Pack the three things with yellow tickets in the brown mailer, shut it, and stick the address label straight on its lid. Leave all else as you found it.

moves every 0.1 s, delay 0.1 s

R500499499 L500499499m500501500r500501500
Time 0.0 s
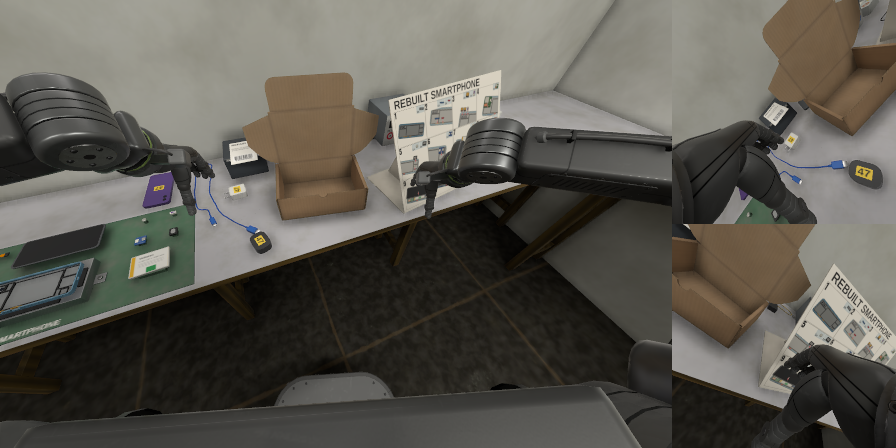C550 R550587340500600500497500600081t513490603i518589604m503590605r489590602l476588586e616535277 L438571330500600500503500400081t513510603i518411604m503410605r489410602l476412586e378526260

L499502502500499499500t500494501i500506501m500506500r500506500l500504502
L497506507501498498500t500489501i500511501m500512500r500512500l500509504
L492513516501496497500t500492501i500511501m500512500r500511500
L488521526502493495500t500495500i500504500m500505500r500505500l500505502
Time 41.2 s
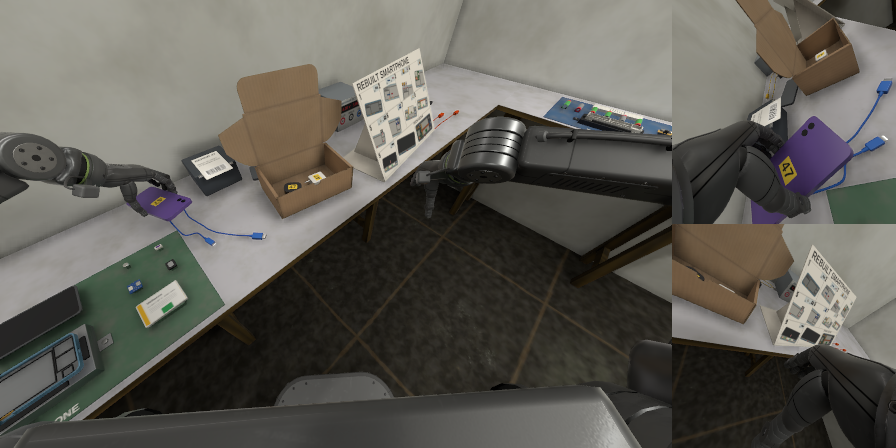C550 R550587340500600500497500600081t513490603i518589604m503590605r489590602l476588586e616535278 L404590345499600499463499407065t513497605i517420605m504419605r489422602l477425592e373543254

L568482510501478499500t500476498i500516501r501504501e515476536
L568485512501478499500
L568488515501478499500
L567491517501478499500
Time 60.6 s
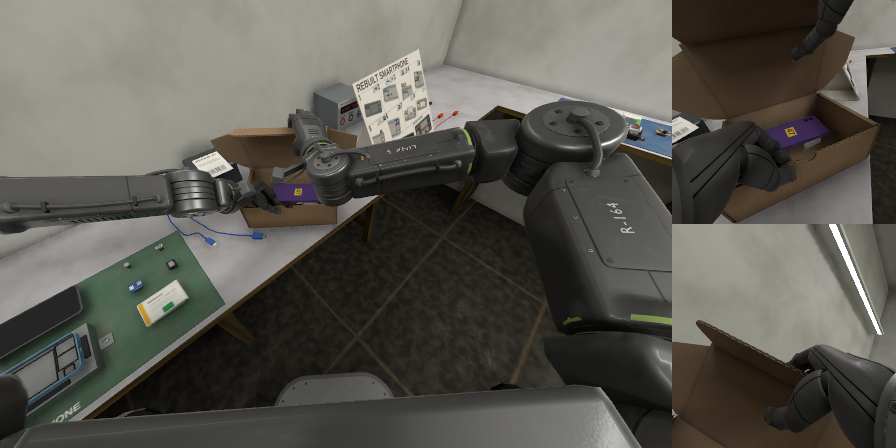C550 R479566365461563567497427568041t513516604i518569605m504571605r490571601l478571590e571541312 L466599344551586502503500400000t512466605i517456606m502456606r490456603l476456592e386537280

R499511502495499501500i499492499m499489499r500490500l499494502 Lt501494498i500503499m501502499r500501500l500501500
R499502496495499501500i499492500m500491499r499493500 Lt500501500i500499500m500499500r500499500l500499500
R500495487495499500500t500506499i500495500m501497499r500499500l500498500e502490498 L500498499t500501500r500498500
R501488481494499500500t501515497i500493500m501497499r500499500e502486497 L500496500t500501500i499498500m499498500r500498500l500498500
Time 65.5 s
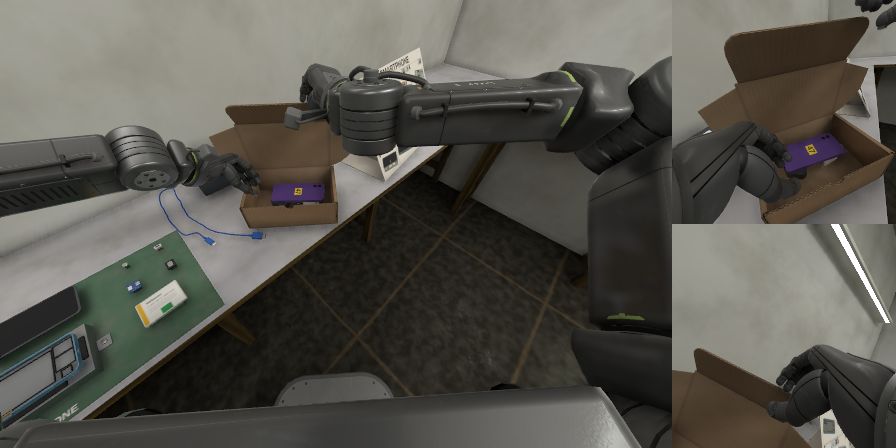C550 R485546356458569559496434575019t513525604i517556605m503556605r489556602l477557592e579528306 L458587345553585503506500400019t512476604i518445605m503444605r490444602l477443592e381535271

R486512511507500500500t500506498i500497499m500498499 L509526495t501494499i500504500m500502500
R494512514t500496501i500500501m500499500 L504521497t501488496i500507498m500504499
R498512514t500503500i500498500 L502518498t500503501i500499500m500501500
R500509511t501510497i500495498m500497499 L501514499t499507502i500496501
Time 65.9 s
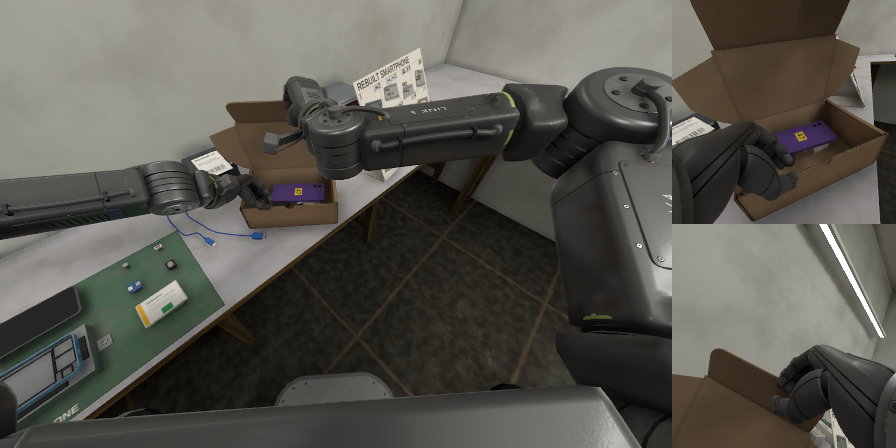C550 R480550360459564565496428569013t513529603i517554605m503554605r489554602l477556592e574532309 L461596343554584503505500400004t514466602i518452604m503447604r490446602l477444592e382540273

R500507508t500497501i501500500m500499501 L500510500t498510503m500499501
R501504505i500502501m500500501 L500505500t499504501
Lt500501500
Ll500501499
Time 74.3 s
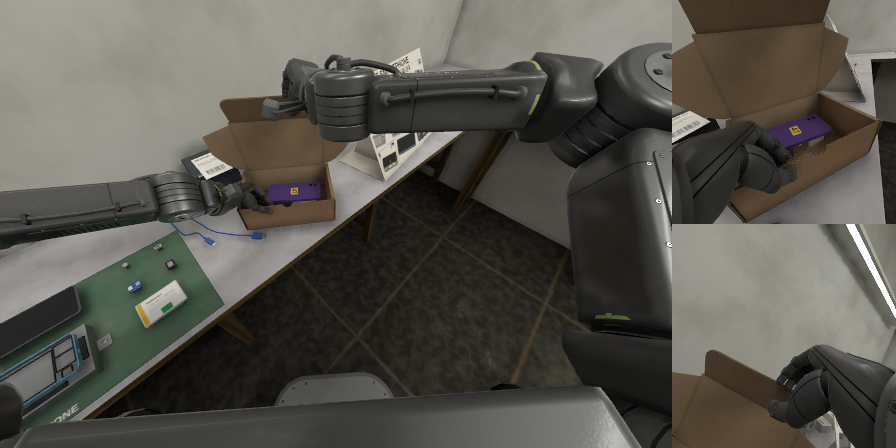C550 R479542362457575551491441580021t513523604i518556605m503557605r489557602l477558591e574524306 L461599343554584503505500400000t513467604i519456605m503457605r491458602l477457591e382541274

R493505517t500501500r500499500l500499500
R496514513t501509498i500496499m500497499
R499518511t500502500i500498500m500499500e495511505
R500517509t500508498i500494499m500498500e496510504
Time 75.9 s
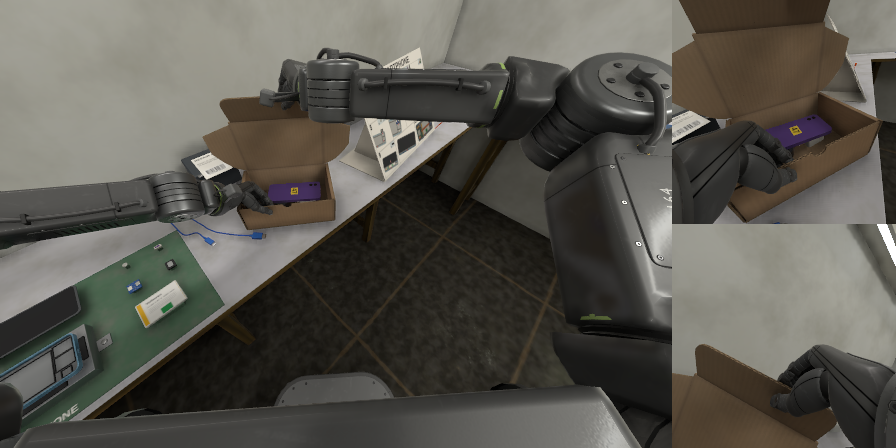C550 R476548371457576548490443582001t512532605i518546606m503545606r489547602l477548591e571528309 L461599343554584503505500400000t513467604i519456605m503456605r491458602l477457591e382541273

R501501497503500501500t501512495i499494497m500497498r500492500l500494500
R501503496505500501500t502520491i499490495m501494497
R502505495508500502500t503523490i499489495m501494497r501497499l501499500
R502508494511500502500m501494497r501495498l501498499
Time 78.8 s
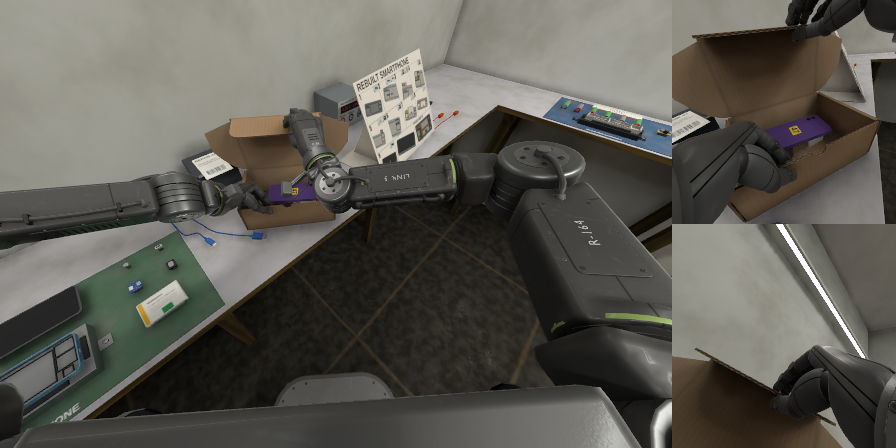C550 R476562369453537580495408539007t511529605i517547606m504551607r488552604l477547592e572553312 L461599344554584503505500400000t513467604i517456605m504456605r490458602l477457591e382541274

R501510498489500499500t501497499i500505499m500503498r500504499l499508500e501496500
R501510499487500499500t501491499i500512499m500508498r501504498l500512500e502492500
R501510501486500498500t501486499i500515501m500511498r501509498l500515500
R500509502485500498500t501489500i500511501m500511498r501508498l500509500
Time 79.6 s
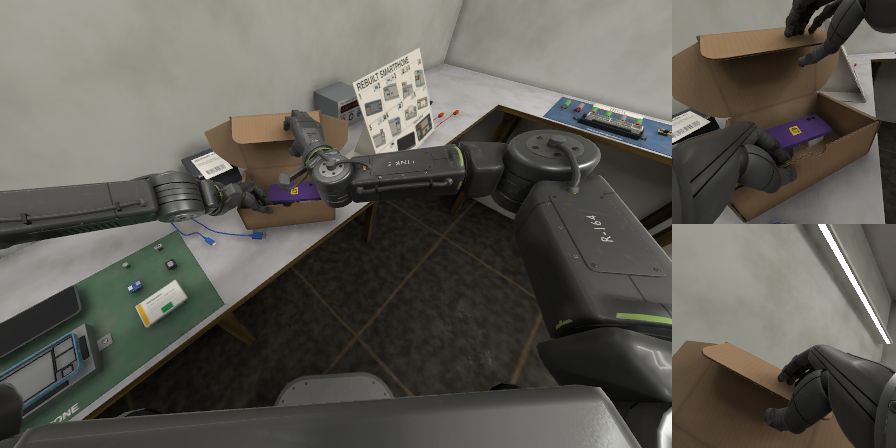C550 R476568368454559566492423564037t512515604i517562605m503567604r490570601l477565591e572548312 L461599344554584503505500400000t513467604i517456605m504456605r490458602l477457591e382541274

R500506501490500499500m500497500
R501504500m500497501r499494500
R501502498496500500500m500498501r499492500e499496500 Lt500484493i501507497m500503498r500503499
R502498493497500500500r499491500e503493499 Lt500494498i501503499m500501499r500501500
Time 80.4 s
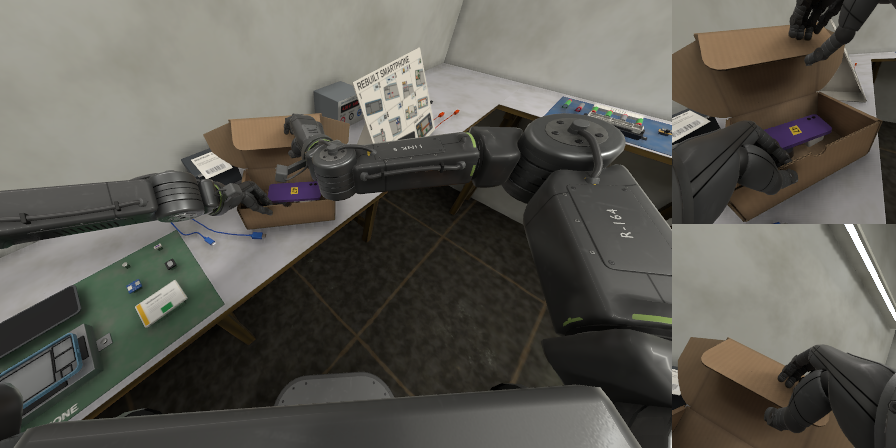C550 R477565362455568558491432573034t513516604i517562605m503563605r490560601l477565591e574542311 L461599343554584503505500400002t513469605i516454605m504455605r490456601l477456591e382541274

R514475466488500499500t500502500i500497500m500497500r500496501l500496500 L501494499t500505500i500494500m500493500r500494500l499493500
R525477473485499499500t500504500i500495500m500495500r500499501l500495500e526473486 L500487499t500510500i501490500m500490500r500492500l499488500
R538483483483499499500t500504500 L498479500t500501500i501498500m500498500r499497501l500495500
R551487497480498500500t500502500i500498500m500499500 L491469501t500504500i501495500m500496500r499494501l500493500e497484490
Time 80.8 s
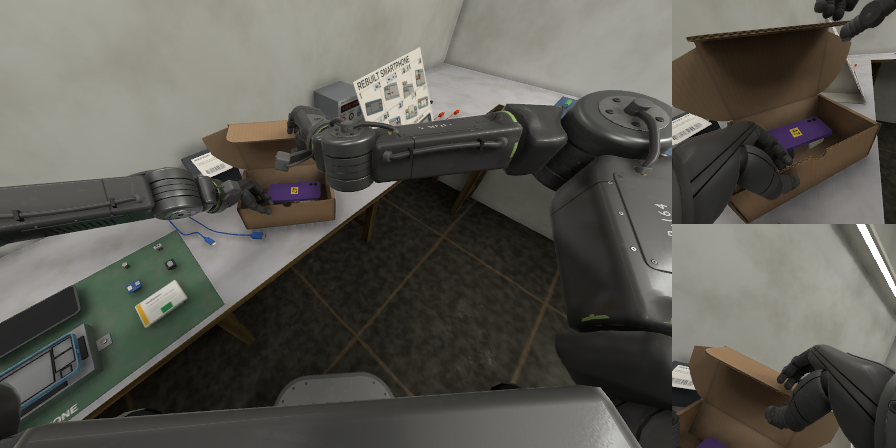C550 R484559352456577546490445583027t513519604i517558605m503559605r490558602l477561591e582534306 L461595343554584503506500400017t513476605i517447605m504446605r490449602l476446591e382540273

R558489511479499501500t501509499i500495499m500498500 L483461503t500503500i501496500m500496500r500493500l500494500e495481484
R555489526478498501500t500501500i500499500m500499500 L473454506r500494500
R548489539478498502500t500508498i500496499m500497499 L465449508
R537491551478498502500t499497500i500502500m501500500 L461447510500499501500i500499500
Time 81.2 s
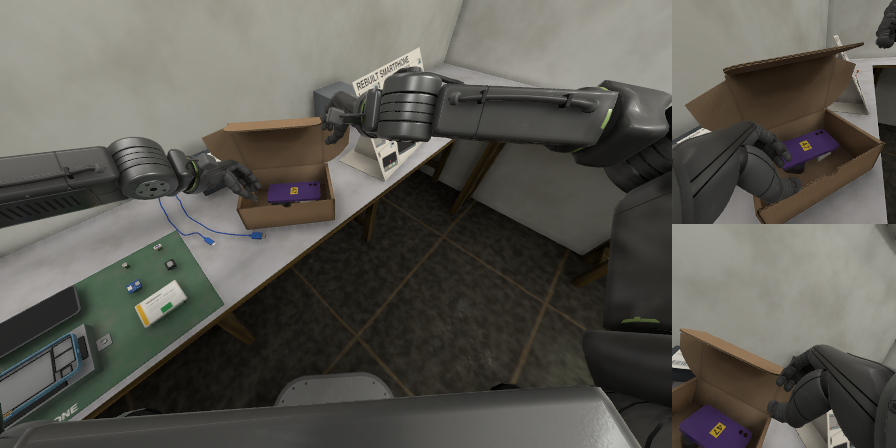C550 R502556358454585525489467594020t513524604i517555605m503557605r490558602l477560591e595531298 L453581346554584503506500400023t513478605i518443605m504443605r490442602l477440591e379534266

R527497559479499502500m500501500 L459446513500498501500
R519505562480499502500t500496501 L459448518500498501500
R514513559481499502500 L459452523500498502500
R510515546485499502500 L460461532500498502500e508487511
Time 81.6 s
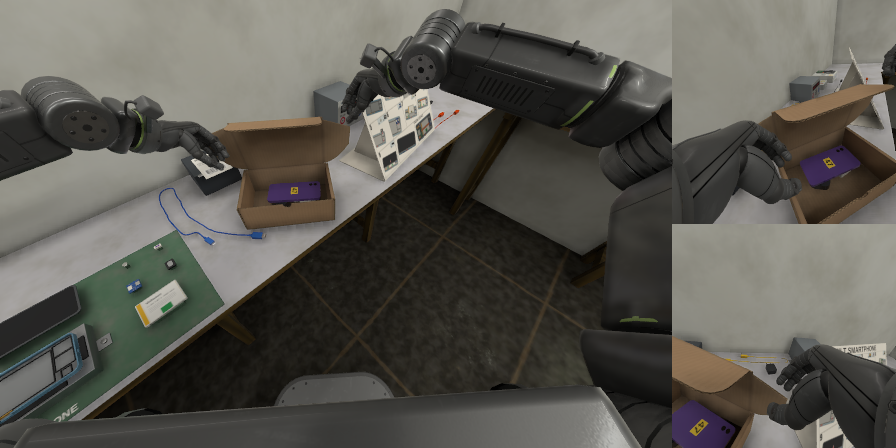C550 R510556378451587503488490599024t513521604i517557605m503558605r490558602l477560591e590532302 L439564352553585505508500400024t513479605i518443605m504443605r489442602l477440591e378532262

R506514532489499501500 L463471539500498502500
R504510517494500500500 L468485546500498502500
L474498548500497502500
R501502501 L482507541
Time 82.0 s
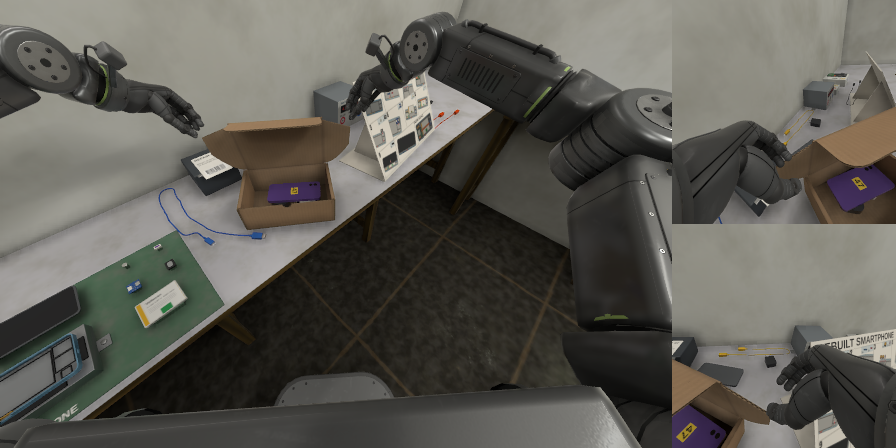C550 R512560386450587494487500599024t513521604i517557605m503558605r490558602l477560591e583535306 L427558367551586505510500401024t513479605i518443605m504442605r489442602l477440591e383529270

L489510530
R500499498500500500500 L495508517
R500499498 L498504508501499501500
L501501502
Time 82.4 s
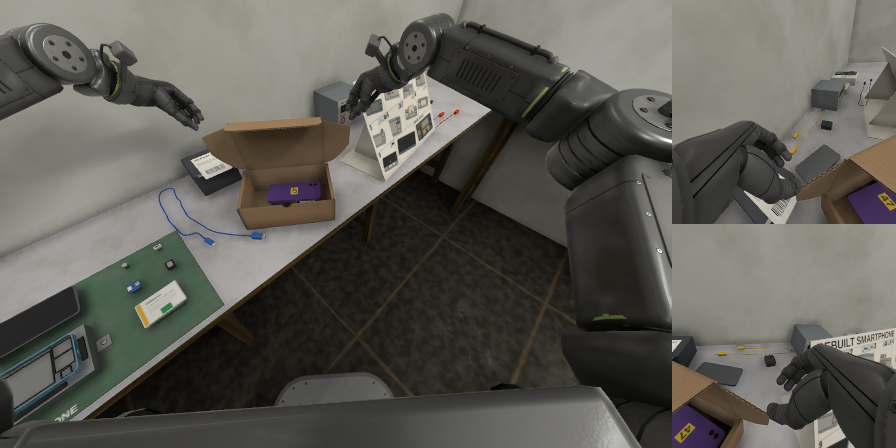C550 R512560386451587494488500599024t513521604i517557605m503558605r490558602l477560591e583535306 L424560375550586506511500401024t513479605i518443605m504442605r489442602l477440591e386530276

hold
hold
hold
R501500499
Re499496501 L500500499e501495502
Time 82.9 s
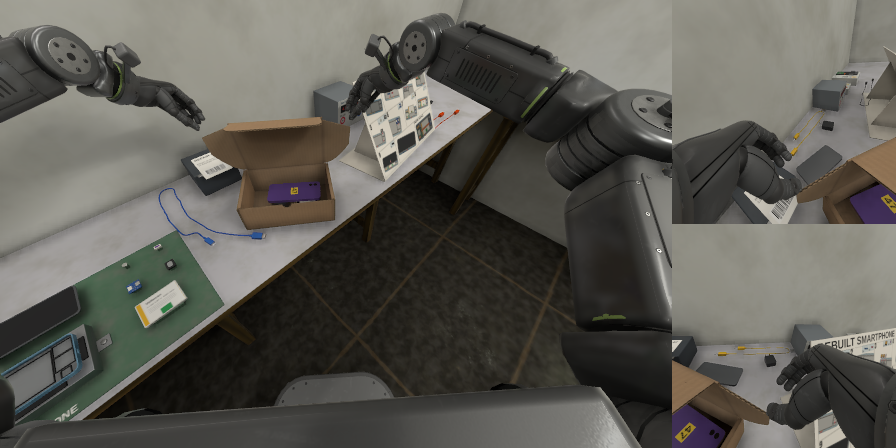C550 R512560386451587494488500599024t513521604i517557605m503558605r490558602l477560591e583535306 L425560375550587506512500401024t513479605i518443605m504442605r489442602l477440591e386530276

R501500499e500493501 Le501492502
Re500491501 Le500489502
Re501490501 Le500488502
Re501489501 Le499486502
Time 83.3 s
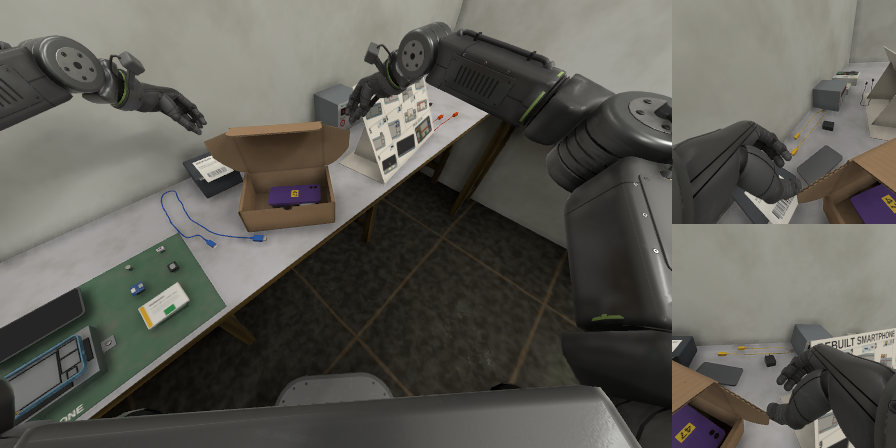C550 R512565386450587494488500599024t513521604i517557605m503558605r490558602l477560591e583536306 L424564375550587506512500401024t513479605i518443605m504442605r489442602l477440591e386531276

Re501488502 Le499485503
Re501487502 Le499485503
Re500488502 Le500485503
Re500489501 L501499498e500486503
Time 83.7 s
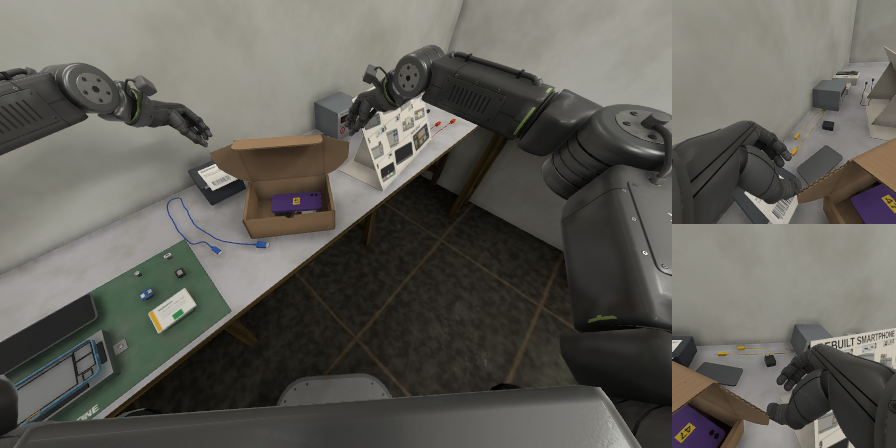C550 R512573386450587494488500599024t513521604i517557605m503558605r490558602l477560591e584540306 L424573375550587506512500401024t513479605i518443605m504442605r489442602l477440591e385533276

Re499491501 Le500488503
R500498498
Re498496501 Le501495503
hold
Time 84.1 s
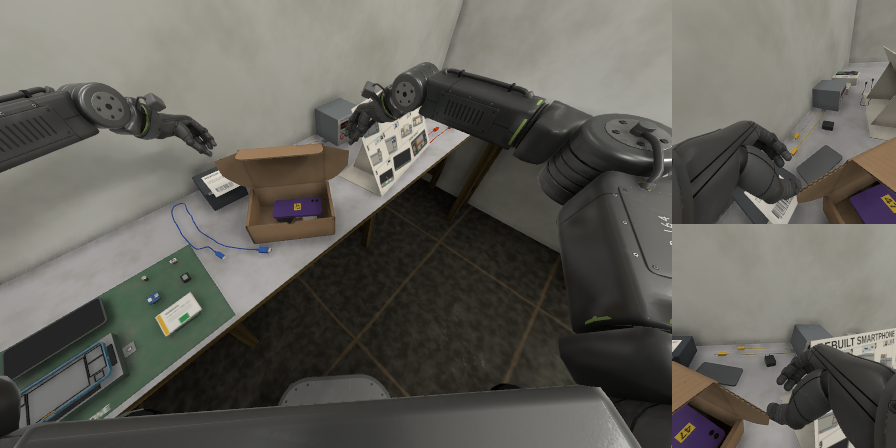C550 R512577386450587494488500599024t513521604i517557605m503558605r490558602l477560591e585542306 L424577375550587506512500401024t513479605i518443605m504442605r489442602l477440591e385535276

R501499499
L501498499
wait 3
R500499496 L501499497
R500501494t500502500i500498500m500498500r500497500l500497500 L502501495t500496500i500503500m500503500r500503500l500503500
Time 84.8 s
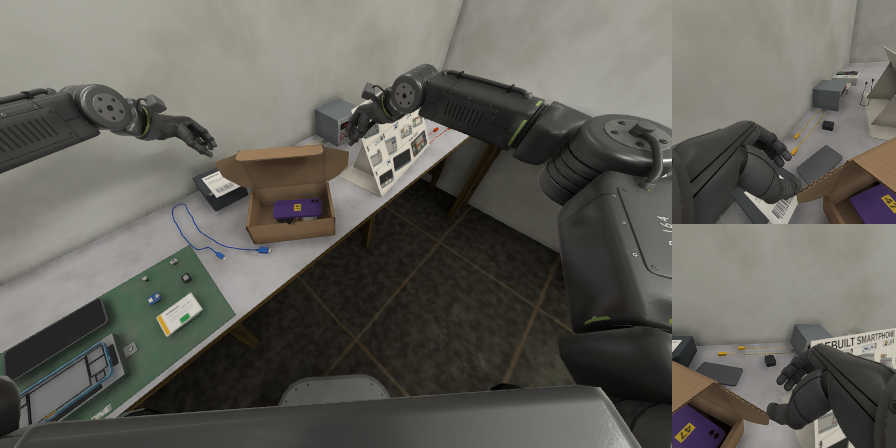C550 R512578386451587494488500599024t513521604i517557605m503558605r490558602l477560591e585542306 L424578375550587506512500401024t513479605i518443605m504442605r489442602l477440591e385535276

R498505492i501500500m500500501r500496500l500495500 L505505493t500496499i500502499m500501499r500504500l500504500
R496509491t501509498i500496499m500498499 L507509492t501489497i500506498m500503499
R492515492t500503500i500497500m500497500 L511515494499501500500t500498500i500501500m500501500
R489520494t500506499i500497500 L513520497t500492498i500504500m500502500
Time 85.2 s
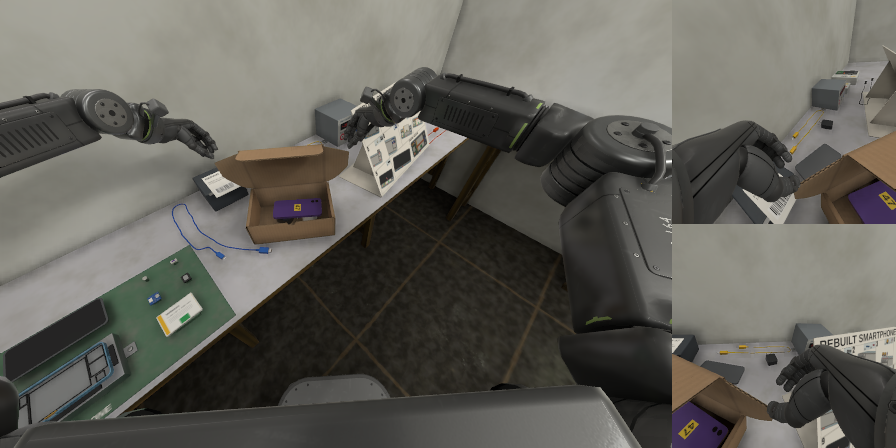C550 R511580384451587494488500599017t513526603i518555605m503556605r490554602l477556591e586543306 L426580373550587506512500401013t513471603i517447604m504445604r489446602l477444591e384535275

R488522495t499498501i500501501m500499501 L514522500t501487495i500507498m500504499
R488521497t500502500i500499500m500499500 L513521500500500500500t500502500i500499500m500500501
R490517497t501510497i500494498m500497498 L511517500t499510503m500500501
R493512497t500498501i500499500m500499500 L508512499t499513504i500495502m500499501
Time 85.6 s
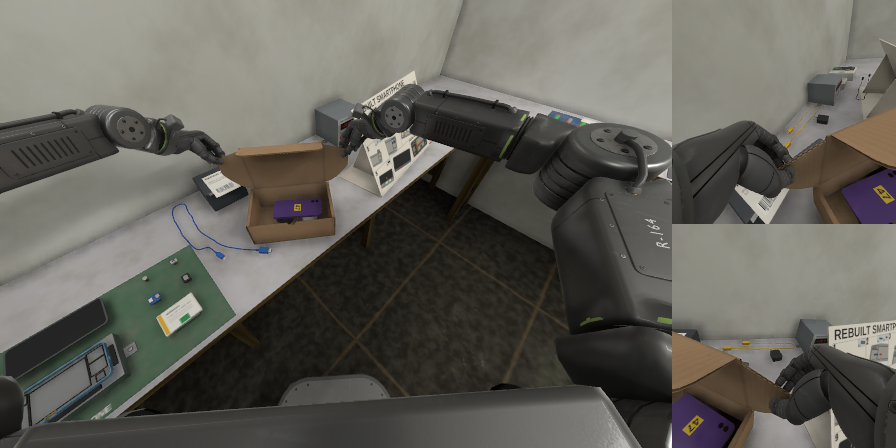C550 R507587383451587494488500599013t513528604i518553605m503554605r490554602l477556591e583546307 L430587373550587505511500401007t513467602i518449604m504447605r489446602l477444591e385537277

R497506498i500502501 L505506499t499506502i500499501
Rt499493502 L503502499t500501500
hold
Rt500503500i500497500m500497500r500497500l500498500 Lt500495500i500503500m500503500r500503500l500503500
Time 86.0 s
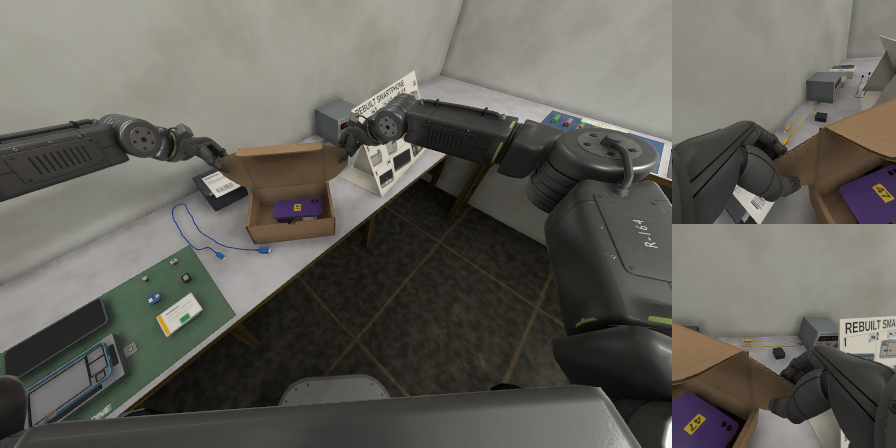C550 R505589382451587494488500599015t513526605i518553605m503554605r490554602l477556591e583546307 L431590373550587505511500401017t513476605i518446605m504446605r489446602l477444591e386537278

Rt500506500i500495500m500495500r500494500l500495500 Lt500495500i500505500m500505500r500505500l500505500
Rt500506500i500494500m500495500 Lt500495500i500505500m500505500r500505500
Rt500505500i500494500m500494500r500494500l500496500 Lt500495500i500506500m500506500r500505500l500505500
Rt500505500i500494500m500494500r500494500l500496500 Lt500495500i500506500m500506500r500505500l500505500
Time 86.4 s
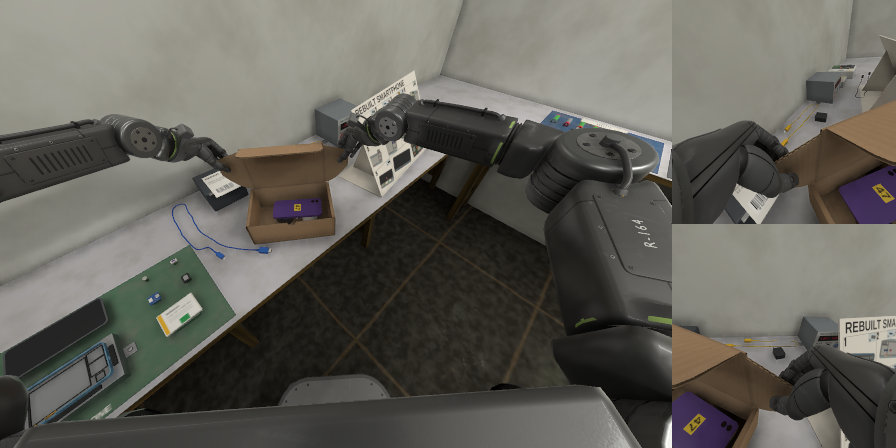C550 R505590382451587494488500599005t513531605i518548606m503549606r490549603l477551591e583546307 L431590373550587505511500401007t513471605i518451606m504451606r489451602l477449591e386537278

Rt500505500i500494500m500494500r500494499l500496500 Lt500495500i500506500m500506500r500505500l500505500
Rt500506498i500497499m500499499r500498499l500493500 Lt500498499i500503499m500501499r500506500l500506500
Rt502515494i499494497m500498498r500497499 Lt501490496i500505498m500502498r500506500l500506500
Rt503523489i499491495m501496497 Lt502481492i499508496m500504497r501503499
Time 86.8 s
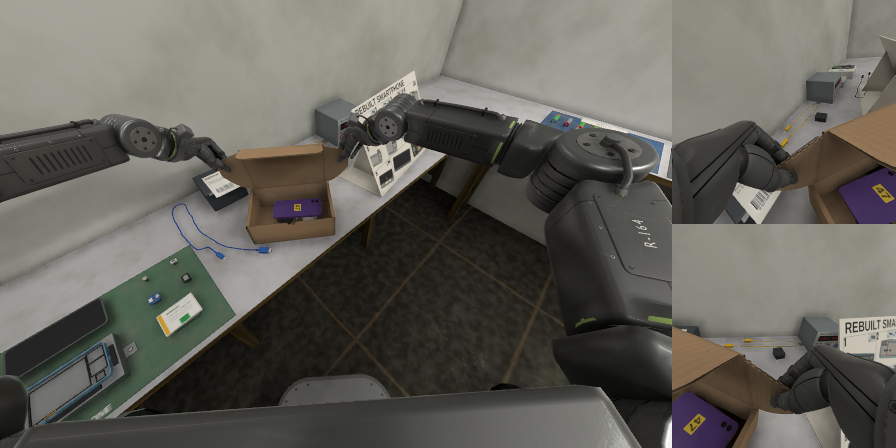C550 R505589382451587494488500599000t512532605i518544606m503545606r489545603l476545592e583546307 L431589373550587505511500401001t513469605i518457606m503455606r489456603l476455592e386537278

Rt503524488i499491495m501495497r501497499 Lt503475488i499509495m500505497r501504498
R501499498500501500500t503525489i499488494m501493497r501496498l500497500 L501499498500499500500t503476489i499508495r501504498
R501499497500503500500i499487494m500493497 L501499497500497500500t503475489i499510495m501505498r500503498l500502500
R501499496500507501500i499486494e500494500 L502499496500494500500
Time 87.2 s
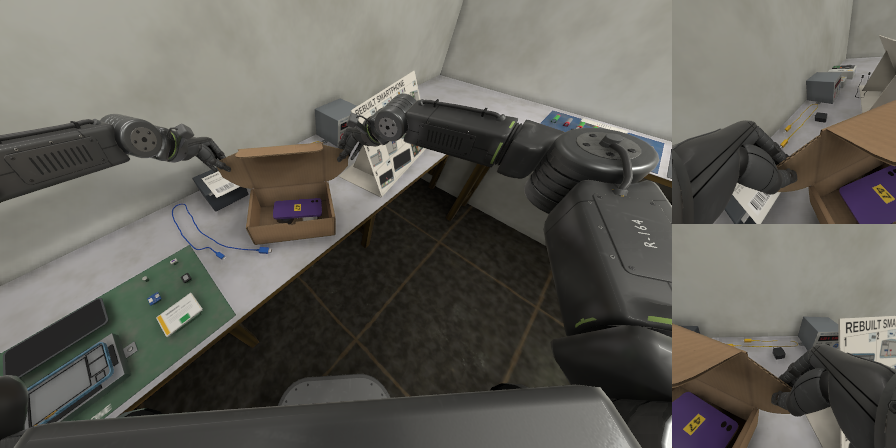C550 R505590382451587494488500599000t513534604i518545606m504545605r489544603l476541592e583546307 L431590373550587506512500401000t513467604i517457606m503456604r489457603l477459592e385537278

R501500493500512500500t502523489e501490499 L502500494500488500500t502477490i500512495e499496498
R500500491500517500500 L503500491499483500500e498498497
R500501489500521500500 L504501489500479500500e497501496
R499501488500523500500 L505501489500476500500
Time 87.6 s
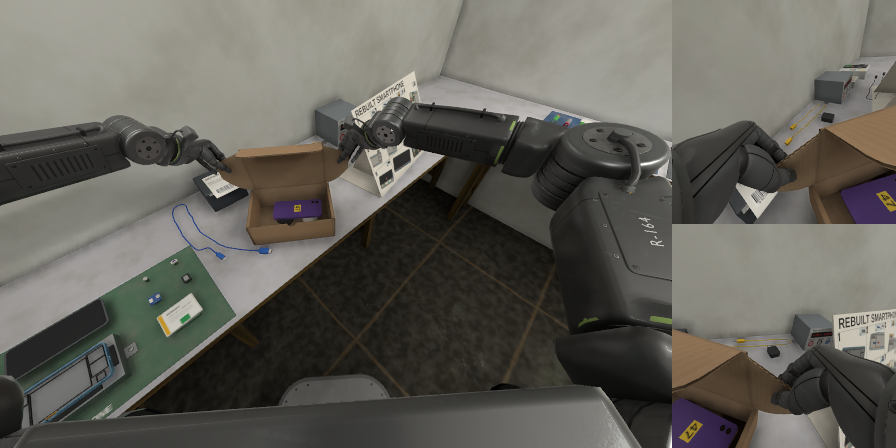C550 R505590381450587501503500600000t513534605i519544605m503545605r489545603l477540591e584543307 L432590372548587512525499403000t512467604i516456605m504456605r489456603l477460592e384536276

R498500489500525501500 L505501490500475500500
R498500489500525501500 L506500491500475500500
R497500489500525500500 L507500491501475500500
R496501488500525500500t504524489i498488495 L508500491501475500500
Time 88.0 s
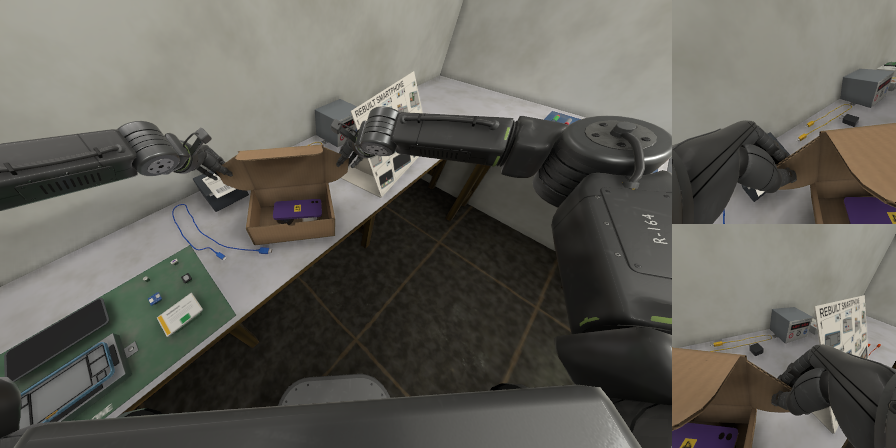C550 R505591378452587515530500595000t512534605i519543605m503545605r489546603l477540591e582543308 L433591369543587525551500414000t512467604i516457605m504456605r488455603l477460592e384536276

R495501488500525500500e477497508 L508500491500475500500
R494501489500525500500e474495508 L509501491500475500500m500507497r502506497
R493501489500525500500e469489508 L510501491500475500500
R491501489500525500500e465482507 L512501492499475500500e522489523
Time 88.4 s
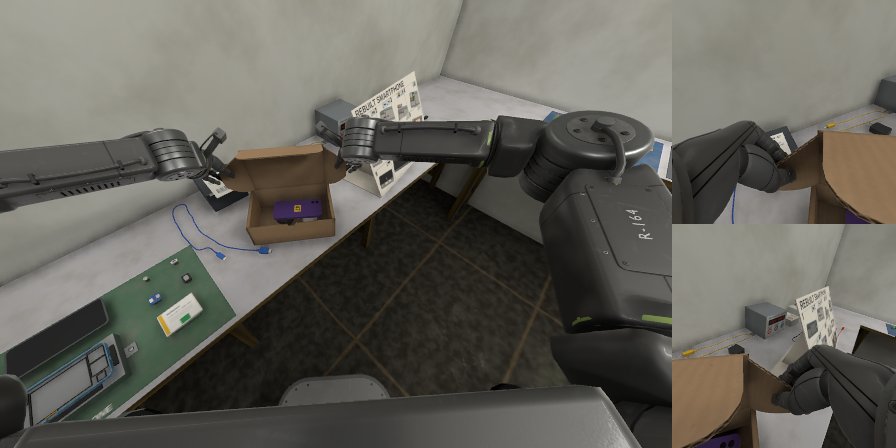C550 R504591375458586528556500583000t512534605i519544606m503545605r489546603l477540591e575541310 L435591367534586537573500432000t512467604i516457605m504456605r489455603l477460592e388536280

R490501489500524500500e461480505 L513501492499475500500e524489525
R490501489500522500500t503518493i498490496m500495498r501496498e462481504 L514501492499477500500t502483493i500509496m500506497r500503498e525490524
R491501489499516500500t501506498i499496499m500498499r500499500e469486502 L513502492499482500500t501494498i500503499m500502499r500501500e521493520
R492502489499509499500t500499500i501500500m500501500r500501500l500501500e479490501 L511502492499489500500t500501500i500500499m500499500r500499501l500499500e517493514
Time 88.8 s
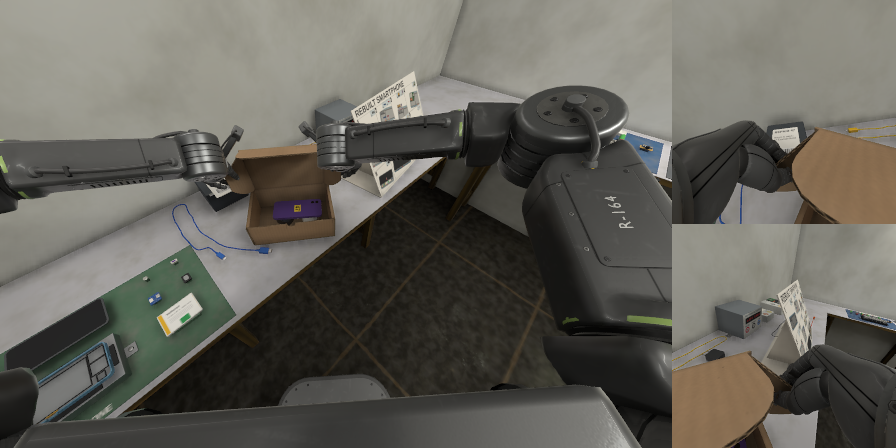C550 R501591372467586539576500565000t513534605i518545606m503545606r489545603l477540591e564534312 L438591365523586545589500455000t512466604i516456606m504456605r490456602l477460592e395533287

R494502489499500499500t500498500i501500499m500501500r500502500l500502500e489489499 L510502491499498500500t500502500i500499500m500499500r500498501l500498500
R495501489499493500500t500498500i500500499m500502500r500503500l500503500e498487497 L509501491500506500500t499502500m500498500r500497500l500497500
R495500489499487500500t500497500i500501499m500502500r500504500l500503500e506488496 L508501491500512500500t500503500i500499500m500498500r500496500l500497500
R495500490500482500500t500495500i500503499m500505499r500506500l499507500e513492496 L508500492499517500500t500506500i500495499m500495499r500493500l499493500
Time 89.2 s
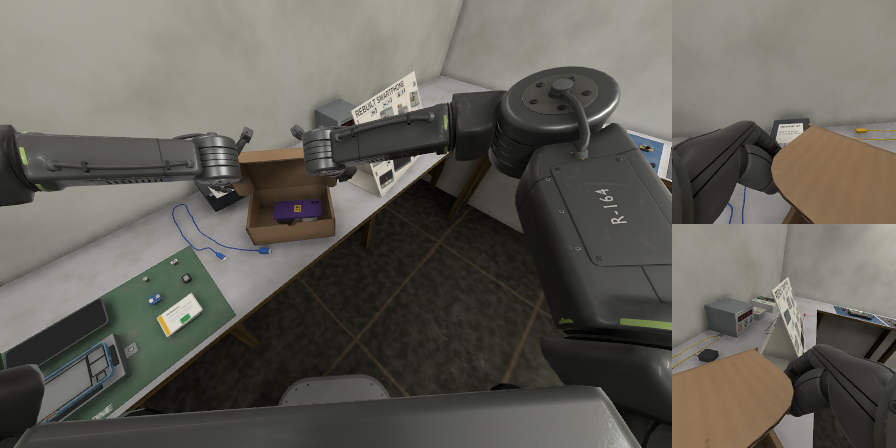C550 R499592369468586538576500565004t513532605i519549607m503548606r489548603l477542591e562530310 L441592362522586545590500456004t512469604i515452606m504453606r490454603l477458592e395531287

R494499491500479500500t500490500i500508498m500509499r500510500l499513500e516498497 L509500494499520500500t500510500i501489498m500490499r500493499l499483500
R494500492500477500500t500486500i499513498m500513500r500509499l499517501e520505498 L509500495500522500500t500514500i502483498m500486500r500490499l500480500
R493500493500477500500t500483500i498517497m501514500r500511500l500519501 L509499496500523500500t500517500i502481497m500486500r500487500l501484501
R494500494500476500500i498515497m501512500r500513500 L508499496500523500500t500512500i503485497m499489500l501489500
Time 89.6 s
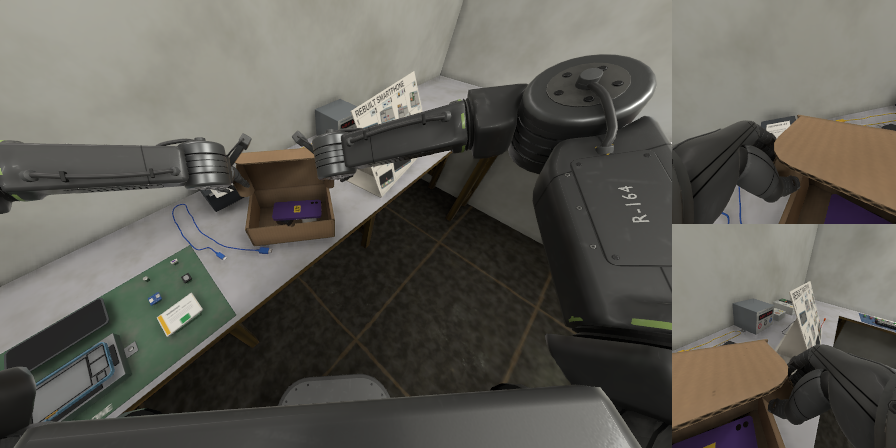C550 R497592366460587530559500581029t513520605i518564605m503559605r489558602l476558592e568530310 L444592360531587539578500437031t512481605i516435605m504440605r490444602l476440592e391532283

R495500495500476500500i498509498r500510500l501509499 L508499497500524500500m499492500r500489500l501493500
R496499496500476500500m500504500l501505499 L507499497500524500500i502497500m499495500l500495499
R496499496500477500500i500499501 L506499498500524500500i502502501
R498499497500477501500i500496502 L505500498500523500500i502506502m500500499r500499500
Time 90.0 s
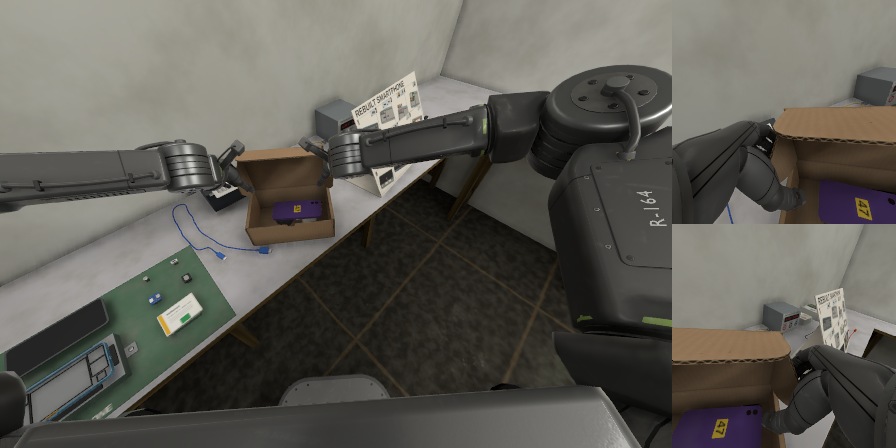C550 R495592365454587518535500594050t512511605i515578602m503569605r489569602l477570592e575531308 L446592359540587528558500419053t512490605i518420602m503430605r489431602l477430592e387534278

R500499498500480501500i501493502m500499500e512500496 L503500498501521500500i501509502m500502500
R503500499500482501500i501492502 L501500498501518499500i501511502
R509499503500487500500i502491501 L494498500500514499500i501511502
R516499506500490500500i502491501 L485498501500511500500i501508501e491509489
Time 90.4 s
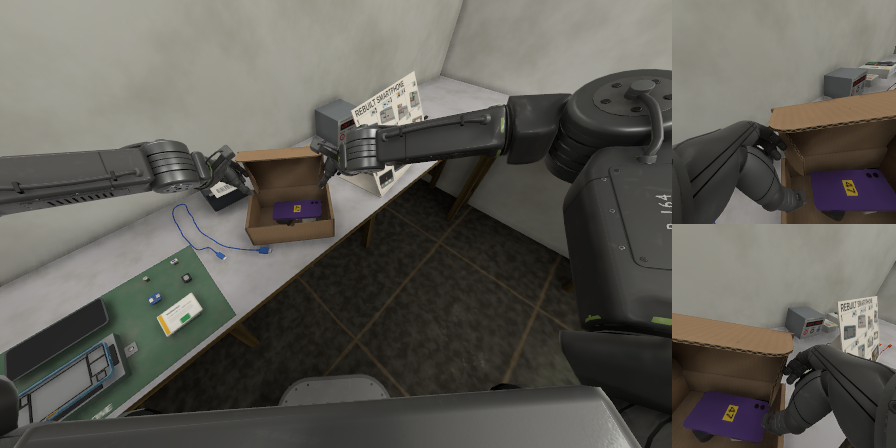C550 R495592364450587507513500599049t512510605i515574604m503569605r489569602l477571592e579531306 L447592358546587519538500407048t512490605i518428604m503431605r489431602l477429591e384535275

R524498510500493500500i502492501 L476497502500508500500i501506501e490510487
R528498511500494500500i502494500 L469498503501508499500e489509484
R525498510500496500500i502496500 L466498503502509497500i501500500e489511483
R520498508500497500500i502499500 L466498504503512495500i500498500e490512484
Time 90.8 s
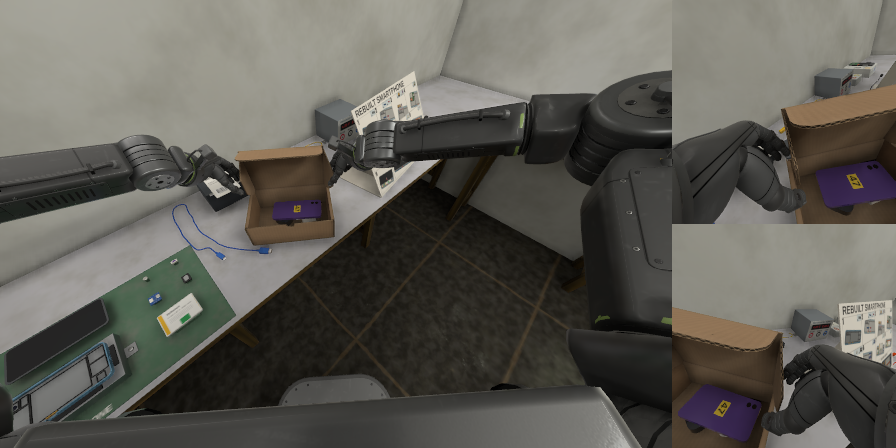C550 R502592367450587502504500600044t512510605i517566605m503569605r489569602l477571592e585531304 L439591359549586514527500404044t512490605i519436606m503431605r489431602l477429591e380538269

R512498504i501503500 L468499505505514492500i499496500e491516486
L471499507507517489500
Ri499503500 L479500512508518488500
L488501517508519488500
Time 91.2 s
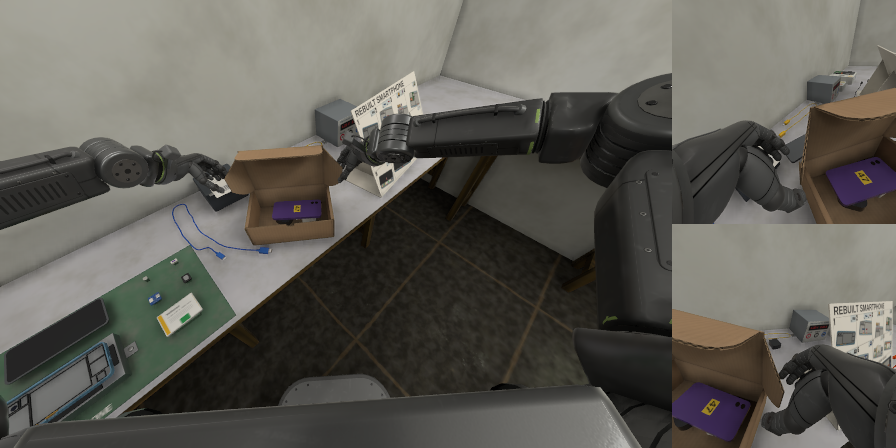C550 R506591369450587501502500600045t512510605i518568605m503569605r489569602l477571592e586530303 L429591361559580508511502401046t512490605i518432606m503431605r489431602l477429591e377544266

L497502522508518487500
L504502523508518487500
L506502520507514489500
L506501514506510492500
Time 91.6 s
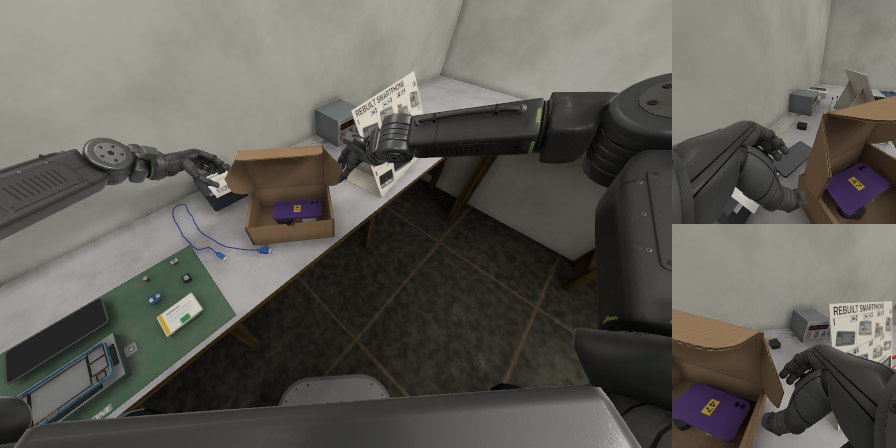C550 R506591369450587501502500600046t512510605i517568605m503569605r489569602l477571592e586530303 L428592369571571500491509401046t512490605i518432606m503431605r489431602l477429591e381554274

L504500507504506496500
hold
L502499500
R501500499
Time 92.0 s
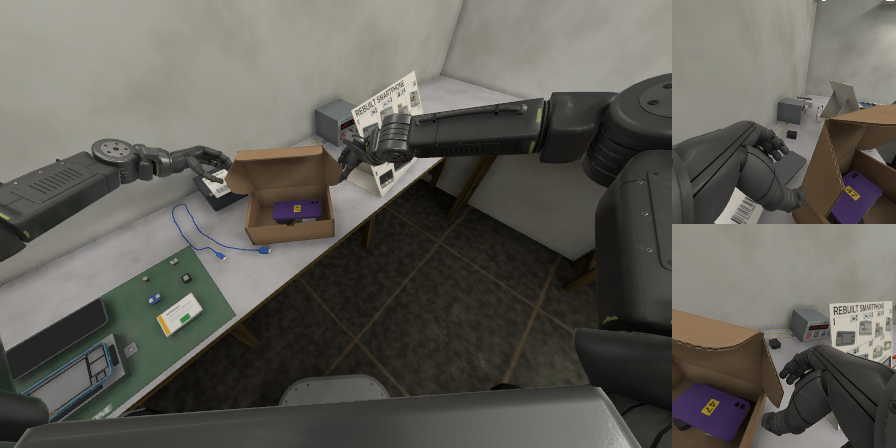C550 R506591369450587501502500600046t512510605i517568605m503569605r489569602l477571592e587530303 L429592371574567498484514402046t512490605i518432606m503431605r489431602l477429591e383557277

hold
hold
R499500496 L505499498t501499500i500501500r500503500l500503500
R496500493500499500500 L510499498499500500500t501492500i500504500m501502500e502505502
R492500488 L518500497499501500500t500498500i500502500r500502500
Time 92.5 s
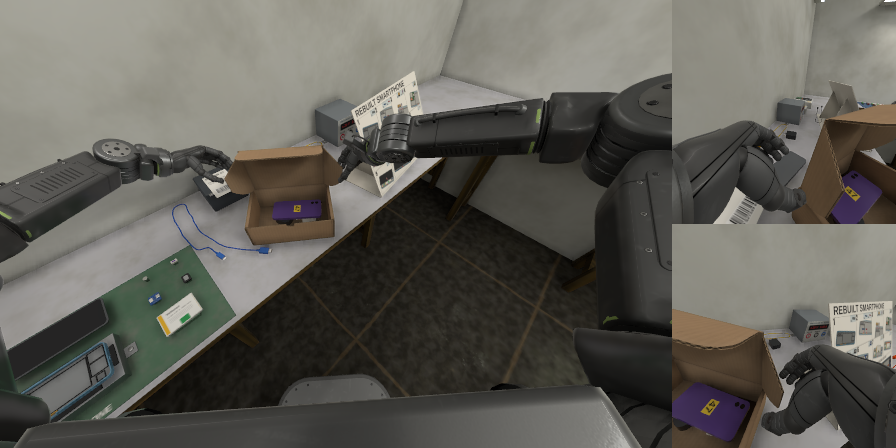C550 R505591368450587501502500600046t512510605i517568605m503569605r489569602l477571592e586530303 L429592371574567498484514402045t512490605i518432606m503431605r489432602l477431591e384557277

R488500484 L524500497t500494500i500503500m500502500
R485500484500499500500 L527499497499501500500t500501500i500500499m500502500
R484500485 L528499498499501500500
R484500489 L527499500i500499500
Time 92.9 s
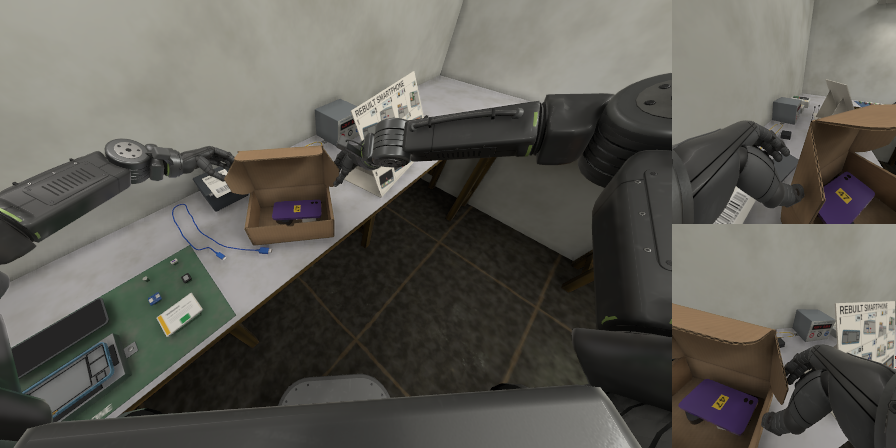C550 R501591364450587500501500600046t512510605i517569605m503569605r489569602l477571592e585531304 L437592371574567496483513402039t512485605i518435605m503434605r490434602l477432591e384558278

R486500492i501499500 L525499501t500497500i500502501m500503500r500503500l500504500
R489500495 L521499502t501495500i500505501m500505500r500505500l500506500
R493499496 L518499503t501494500i500505500m500505500r500505500l500506500
R495499497i501498500 L515499504t501495500i500506500m500505500r500505500l500506500
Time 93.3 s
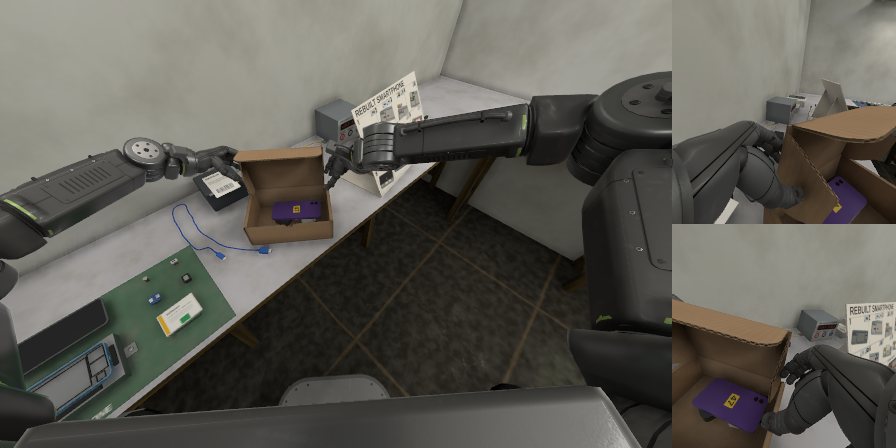C550 R497592362450587500501500600046t512510605i517570605m503569605r489569602l477571592e583531305 L444592371574567495483512402035t511485605i518438606m504438605r490437602l477437591e386557280

L512499504t501500500i500507500m500505500r500505500l500506500
L508499504i500506500m500505500r500505500l500505500
R501500499i502498500 L506499503i500501500m500505500r500505500l500505500
L504499503m500505500r500505500l500505500
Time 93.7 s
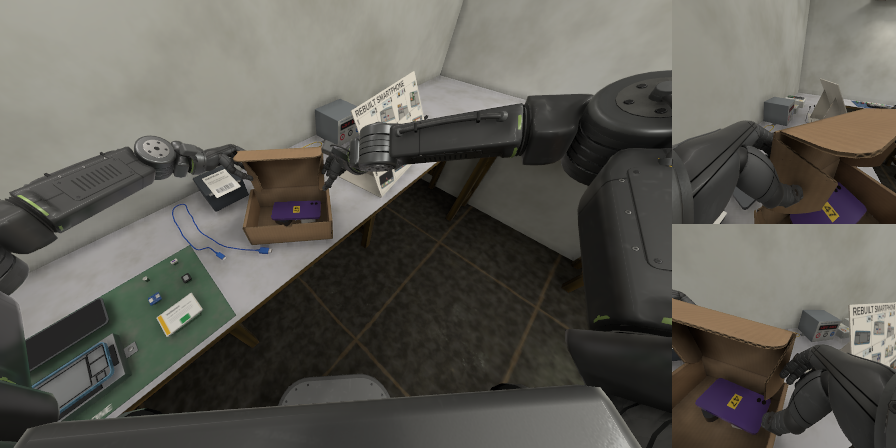C550 R496591362450587500501500600046t512510605i517569605m503569605r489569602l477571592e582531305 L448592373574567495483512402030t511486605i518444606m504444605r490443602l477444591e388557282

R502500499 L502499503m500505500r500505500l500505500
R502499499 L501499503m500505500r500505500l500504500
R502499499e499497500 L501499503t502493499i500504499m500501499r500505500
R502499499 L501498503t502483498i500509498m500502499
